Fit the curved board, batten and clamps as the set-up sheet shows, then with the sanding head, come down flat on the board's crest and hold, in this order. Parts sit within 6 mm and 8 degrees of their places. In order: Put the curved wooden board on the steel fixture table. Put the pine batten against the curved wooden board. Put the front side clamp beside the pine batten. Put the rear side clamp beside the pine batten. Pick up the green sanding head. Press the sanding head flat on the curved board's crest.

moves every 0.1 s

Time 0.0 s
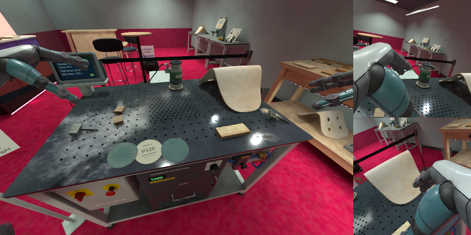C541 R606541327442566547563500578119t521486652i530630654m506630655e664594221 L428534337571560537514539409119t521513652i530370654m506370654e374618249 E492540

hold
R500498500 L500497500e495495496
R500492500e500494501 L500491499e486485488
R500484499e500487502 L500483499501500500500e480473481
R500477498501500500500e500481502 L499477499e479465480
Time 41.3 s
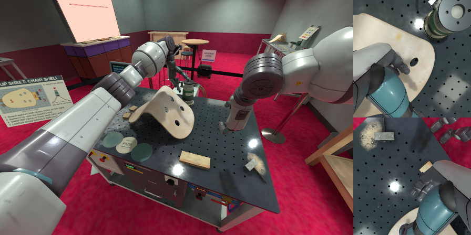C541 R560582352502555584489583445064t522516653i530600654m506600655e645493263 L513585436564557448540418460070t521504654i521380655m508446592e443555351 E514540

R522491482499515514500 L503507468509507498500t500494501i500506501m500500499
R523490482499515514500e527517462 L503508465510508498500t500487501i500511501m500500496
R522490482499515513500e525517462 L503508464510509498500t500502499i500498499m500500501
R522491482499516514500e523519461 L502509463510509498500m500500502
R521491482499516514500 L502511463510509498500e465521487
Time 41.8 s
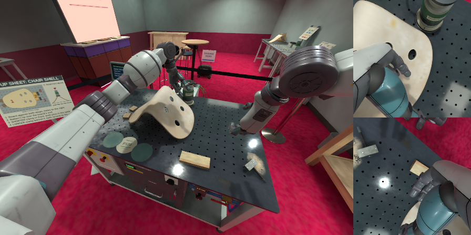C541 R571577343510558581455575452064t522516653i530600654m506600655e657501244 L514590419558565451532426440064t521500654i521384655m509446592e422570345 E514540

R522491483499516514500 L502511463510509498500
R522490483500515513500 L502509464510509498500t500501500
R523493482499515513500 L502512464510509499500
R523492482499515514500 L503513464510510499500
R523492482499516514500 L503512464510510498500
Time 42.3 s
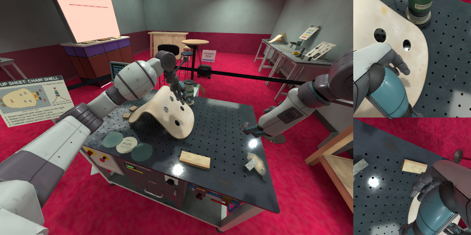C541 R583572334517562577427561467064t522516653i530600654m506600655e666511223 L515596400552573456520439423070t521503653i521381654m509446593e407579338 E514540

R523493482499516514500 L503514464510509498500
R523494482499516513500 L503514465510509499500
R523494482499515513500 L502514465511509499500e477509485
R523494482499515514500 L502515465511509499500
R523495482499516514500 L502516465510509498500
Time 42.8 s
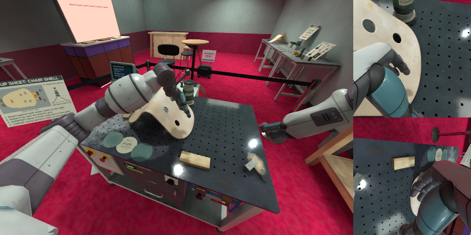C541 R595569324521568570409540489064t522516653i530600654m506600655e670524202 L516603382546581463506455411070t521503653i521381654m509446593e396585330 E514540

R524495482499516514500 L503516465510509498500
R524495483499516513500 L503517465510509498500
R524496482499515513500 L502518466510508499500
R523497482499515513500 L502519466510509499500
R524497482499516514500 L502519466511509499500
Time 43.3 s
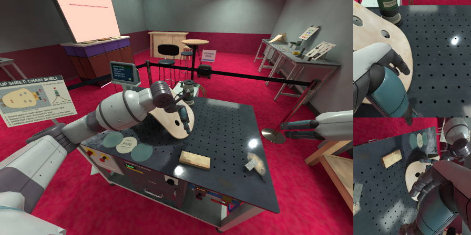C541 R607567315522574563403517515064t522516653i530600654m506600655e669541182 L517612365543586472492473404070t521503653i521381654m509446593e387591322 E514540

R524497482499516514500e491531465 L503518466511509499500e484508483
R524498482499516514500 L503519466510508499500e485508484
R524499482499516513500 L503519467510508499500e486509483
R525500482499516513500 L503522468509508499500e488512483
R525498482499516513500 L503520472509508499500e490511484
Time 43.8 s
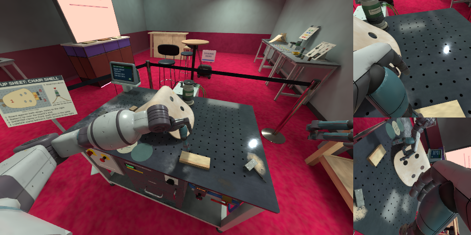C541 R619567305520581556409494541064t522516653i530600654m506600655e664557166 L519622349540590482477491403070t521503653i521381654m509446593e380596314 E514540

R524500482499516514500 L505522476507506499500e494512487
R524499482499515514500 L506521482505504499500
R524500483499515513500 L507519487503503499500
R523500484499514512500 L506517491502502500500
R517501487499511509500 L506514495
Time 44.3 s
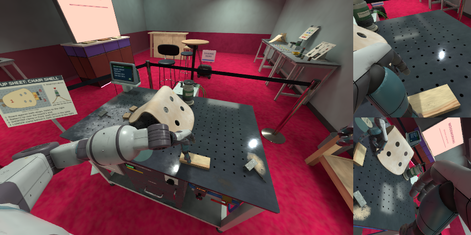C541 R630567296514586550427475563064t522516653i530600654m506600655e655570153 L521632340540591487469500405070t521503653i521381654m509446593e379601309 E514540

R512500491500508506500e491508487 L505510498501500500500
R506500496500504503500 L503506499
L500503500
hold
hold
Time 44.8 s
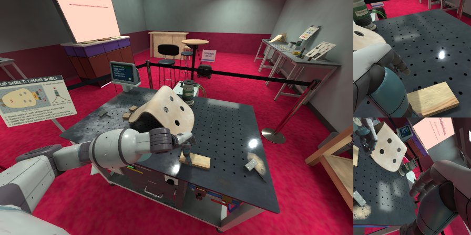C541 R634567293512586549433471568064t522516653i530600654m506600655e653572150 L523634339540591488469500405070t521503653i521381654m509446593e380603308 E514540

hold
L501505498t500496500i500504500
L503511497499501500500t500492500i500508500
L504517495t500490500i500510500
L505518496500501499500t500489500i500510500
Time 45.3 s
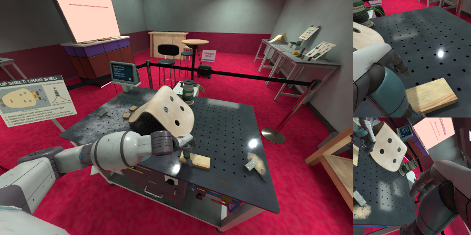C541 R634567293512586549433471568064t522516653i530600654m506600655e653572150 L524639338540591486468499405056t521494653i521390654m509446593e380605307 E514540

L507519496t500489500i500510500
L507517497t500489500i500511500
L506513498500500500500t500489500i500511500e505505499
L504510498t500490500i501511500
Lt500497500i500501500
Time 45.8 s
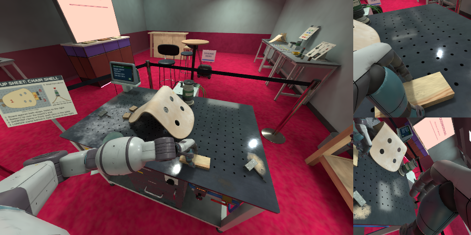C541 R634567293513586549433471568064t522516653i530600654m506600655e653572150 L527646337540590486468500405037t521481653i521403655m509446593e382609306 E514540

Lt500494499i501508499m500500499
L501501500t501485498i502518498m500501496
Lt501478497i503525496
Lm500500496
L500501500t502474495i504526495m500500496
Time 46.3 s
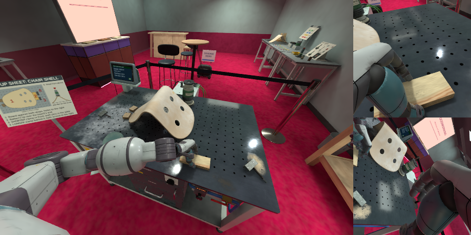C541 R634567293512586549433471568064t522516653i530600654m506600655e653572150 L527646337541590486468500405035t521481653i522405654m509446588e383610305 E514540

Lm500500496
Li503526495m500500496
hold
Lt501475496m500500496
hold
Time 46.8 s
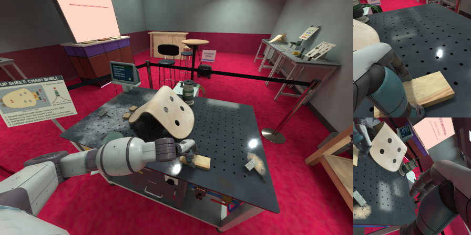C541 R634567293512586549433471568064t522516653i530600654m506600655e653572150 L527646337541590486468500405035t522481653i521405654m509446582e383610305 E514540

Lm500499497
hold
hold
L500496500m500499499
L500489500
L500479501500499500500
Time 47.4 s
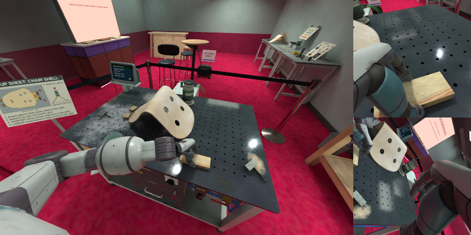C541 R634567293512586549433471568064t522516653i530600654m506600655e653572150 L527643337541590486468500405036t521481653i521405654m509444579e383609306 E514540

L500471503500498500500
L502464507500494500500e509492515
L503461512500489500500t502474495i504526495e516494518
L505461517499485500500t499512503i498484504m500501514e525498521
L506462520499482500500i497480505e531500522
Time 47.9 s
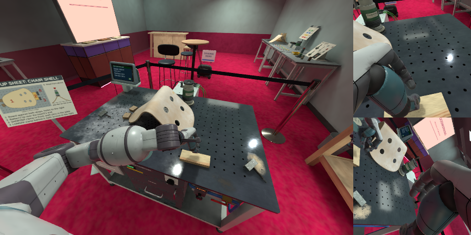C541 R634567293513587549433471568064t522516653i530600654m506600655e653572150 L528625343543590493484499401011t522464652i524420653m509446587e388606313 E514540

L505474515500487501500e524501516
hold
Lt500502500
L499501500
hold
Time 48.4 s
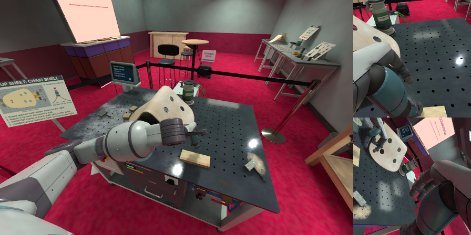C541 R634567293513586549433471568064t522516653i530600654m506600655e653572150 L529621346542590496493500400026t521474653i522410655m509445593e395607317 E514540

hold
L497502499500502500500
L492504498500505500500t500504500i499497500
L486507496500510500500t500507500i499493500
L482511495500513500500t500510500i499490500
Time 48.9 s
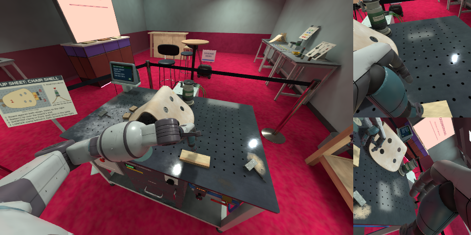C541 R634567293512586549433471568064t522516653i530600654m506600655e653572150 L525623344541591493483500401033t521479653i521405655m509445593e389605315 E514540

L482515495500514500500t500511500i500489500
L487519495500512500500t500511500i500489500
L495522495500508500500t500511500i500489500
L502522495500505499500t500511500i500490500
L504518496t500511500i500490500
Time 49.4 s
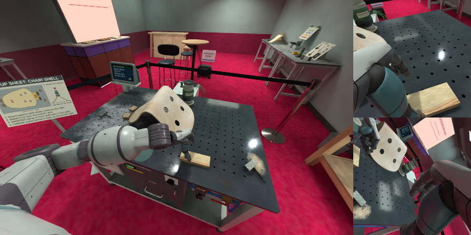C541 R634567293512586549433471568064t522516653i530600654m506600655e653572150 L522633341540591487468500405059t521496654i521388655m509445593e379603308 E514540

L504513497t500509500i500492500e501503498
L502507499500500500500e501500501
Le501499501
hold
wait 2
L502504499t500498500i500502500
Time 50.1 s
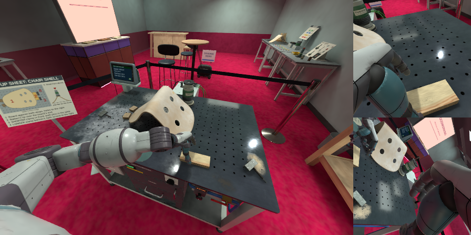C541 R634567293512586549433471568064t522516653i530600654m506600655e653572150 L522635341540591487468500405070t521503654i521381655m509445593e379604308 E514540

L504509498t500494500i500505500
L507515497t500491500i500508500
L508517497t500490500i500510500
L508518496t500490500i500510500
L507516497t500490500i500510500
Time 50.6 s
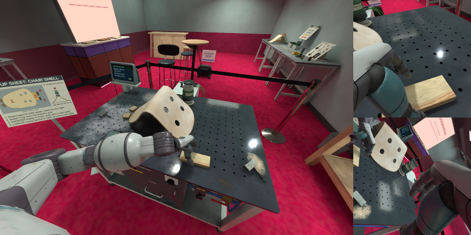C541 R634567293512587549433471568064t522516653i530600654m506600655e653572150 L525642340540591486468500405052t521491654i521393655m509445593e382608306 E514540

L506513498t500491500i500510500
L504510499t500491500i500510500
L502505499t500491500i501510500
Lt500497500i500501500
Lt500495499i501509499m500501498
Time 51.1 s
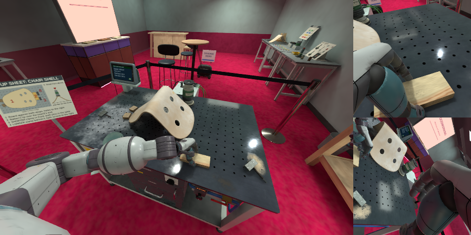C541 R634567293512586549433471568064t522516653i530600654m506600655e653572150 L527646339540591487468500405037t521482654i521403655m509445593e384611305 E514540

Lt501485498i502519497m500501496
Lt502477496i504526495
Li503524495m500500496
Lt502474495i504526494m500500496
Lm500500496
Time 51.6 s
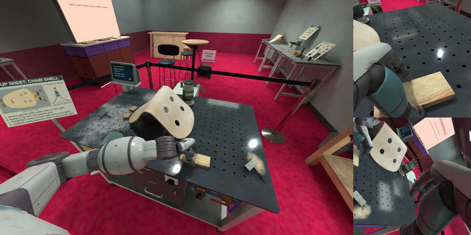C541 R634567293512586549433471568064t522516653i530600654m506600655e653572150 L527646339540591487468500405035t521481653i522405655m509446587e384611305 E514540

Lm500500496
hold
Li503526495m500500496
hold
Lm500499497
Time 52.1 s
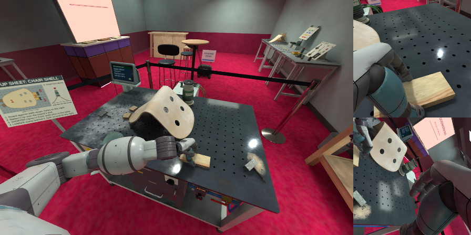C541 R634567293512586549433471568064t522516653i530600654m506600655e653572150 L527646339540591487468500405035t521482653i522406655m509446581e384611305 E514540

hold
hold
L500495500m500499498
L500488500
L500478501e501491510
L501471502499498500500e504489513
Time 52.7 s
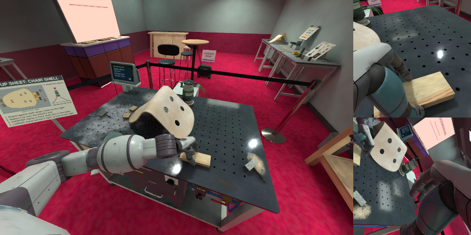C541 R634567293512586549433471568064t522516653i530600654m506600655e653572150 L527642339540591487468500405036t521481653i521405655m509444578e384609307 E514540

L502465507499494500500
L503462511500489500500
L504461516500485501500
L505460520500482501500e531499523
L507459523500480501500e536498526
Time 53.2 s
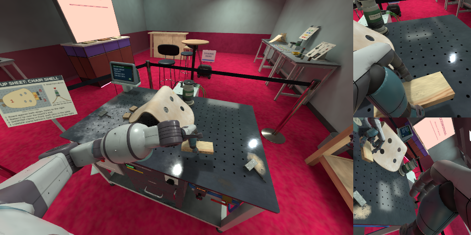C541 R634567293513587549433471568064t522516653i530600654m506600655e653572150 L529623346542590494487500401036t521481653i521405655m509444578e393608315 E514540

L507461524500479500500e540497527
L508463525500479500500e543496526
L508466528500479501500e545494526
L510471533500479501500e546492524
L511479536500479501500e545492521
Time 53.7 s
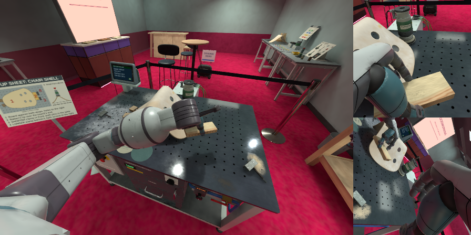C541 R634567293513587549433471568064t522516653i530600654m506600655e653572150 L532606360542590509523499403036t521481653i521405655m509444578e413605327 E514540

L511488539501479501500e543493518
L512495541501479502500e541494515
L512504542500479501500e539497511
L512509542501479501500e538498508
L511518540501479501500e536502505
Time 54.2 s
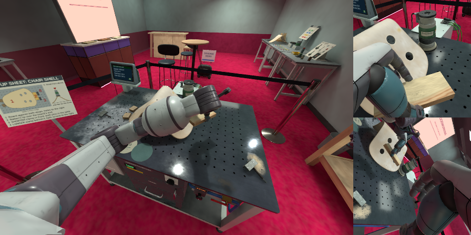C541 R634567293513587549433471568064t522516653i530600654m506600655e653572150 L538604381536591522556499417036t521481653i521405655m509444578e432603334 E514540

L511523538501479501500e536503503
L511527535501479501500e535503501
L510530532501479501500e530493505
L509535526501479500500e523481512
L507538522501479500500e519476514
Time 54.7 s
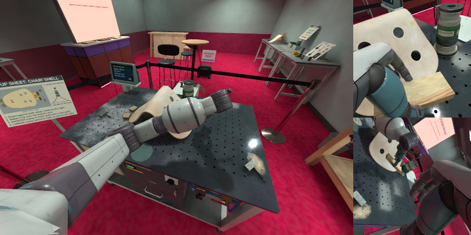C541 R634567293513587549433471568064t522516653i530600654m506600655e653572150 L542618399525591533581499442036t521481653i521405655m509444578e448601336 E514540

L505541516501481500500e520483509
L504540511501483500500e522494502
L502537507500488500500e518504497
L502532504500492500500e513509495
L500523502
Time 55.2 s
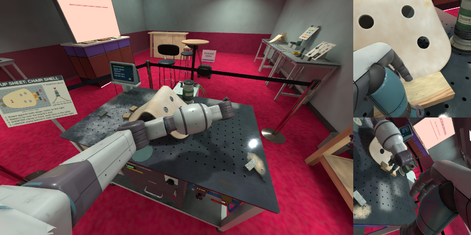C541 R634567293513587549433471568064t522516653i530600654m506600655e653572150 L544637405515591539594500465036t521481653i521405655m509444578e457598337 E514540

L500515500
L500506499
L500503499
hold
L500500500
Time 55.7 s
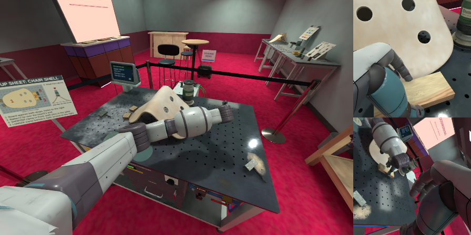C541 R634567293512586549433471568064t522516653i530600654m506600655e653572150 L544642405515591539594500466036t521481653i521405655m509444578e457600336 E514540

hold
L500501501500499500500
L499504502500497500500
L498508503500495501500
L498511503500494501500
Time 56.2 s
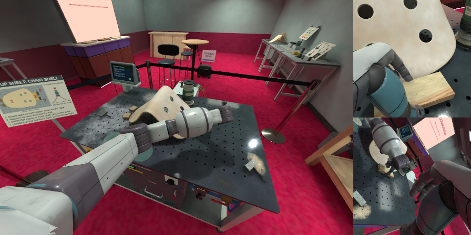C541 R634567293513586549433471568064t522516653i530600654m506600655e653572150 L543644406512591540595500470036t521481653i521405655m509444578e459601336 E514540

L498511503500494500500
L499508502
L499504501
hold
hold
hold
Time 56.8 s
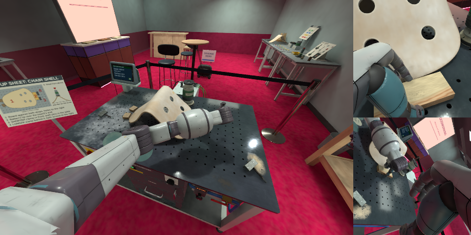C541 R634567293512586549433471568064t522516653i530600654m506600655e653572150 L543647406511591540597500474036t521481653i521405655m509444578e461602335 E514540

Lt502480497i502520496
L500499500t501493499i501507499
Lt500501500i500499500
hold
hold
L501500499500500501500t500501500i500499500e501495502
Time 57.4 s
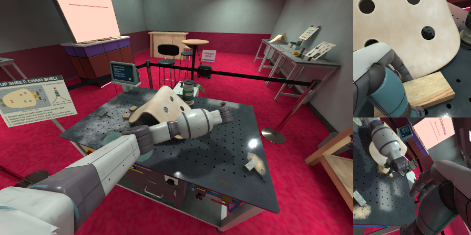C541 R634567293512586549433471568064t522516653i530600654m506600655e653572150 L543646406511591540597500474039t521484653i521404655m509444578e461602335 E514540

L502499496501500504500t500502500i500497500e503484508
L503498492503500507500t500505500i500493500m500501504e505470516
L503496489504500510500t500503500i500493500m500502508e509450524
L502496487504500512500t500501500i500497500m500501510e516436525
L498494490503500511500t500499500m500501509e518442519
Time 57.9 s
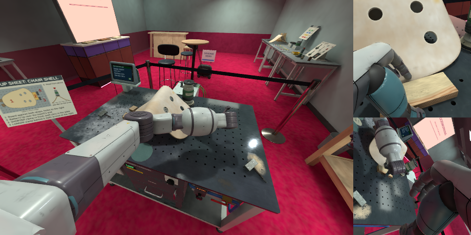C541 R634567293513586549433471568064t522516653i530600654m506600655e653572150 L543646402499589546596514475046t521487653i521396655m509446586e465584343 E514540

L494497494502499508500i500501500m500500506e512462510
L492499498500499505500i500501500m500500504e504482505
L492499502e497492503
L491499503e493497502
L491499504e491498502
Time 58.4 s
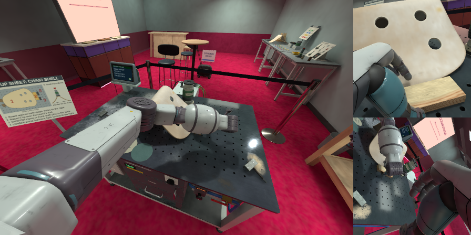C541 R634567293512587549433471568064t522516653i530600654m506600655e653572150 L539645401491588547594522476045t521487653i521397655m509446592e466574346 E514540

L491499503
L491501503t500499500
L492500503
L494500503
Lt500497500
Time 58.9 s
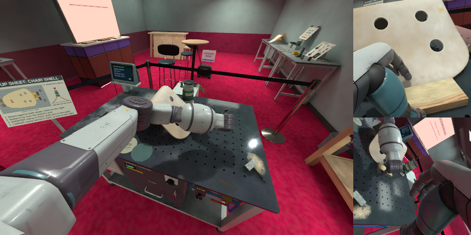C541 R634567293512586549433471568064t522516653i530600654m506600655e653572150 L535645403492588547594522475047t522489653i521397655m509446592e463574347 E514540

L497500501
Lt500494500
hold
Lt499493500
Lt499492500
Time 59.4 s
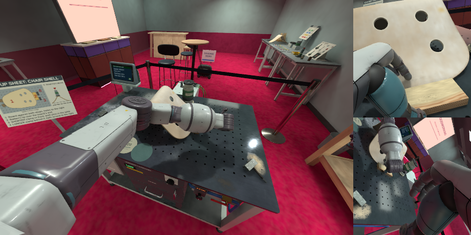C541 R634567293512586549433471568064t522516653i530600654m506600655e653572150 L535645403492588547594522475048t522490653i521397655m509446592e462574347 E514540

Lt499491500
L499501500
L501500499t498491500
L504497498t498491500
L506493498t498491499e506494501
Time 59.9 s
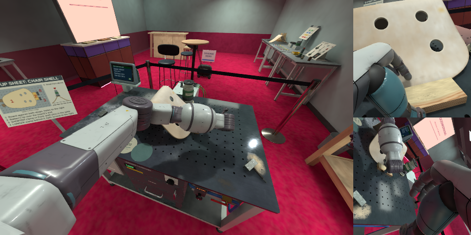C541 R634567293512587549433471568064t522516653i530600654m506600655e653572150 L536644402492588547594522476044t522486654i521397655m509446592e463574347 E514540

L508485496e508482504
L508476494e508470506
L508468493t500501500e508461506
L507466492t501505501e508459506
L505472493t501506501e506466504
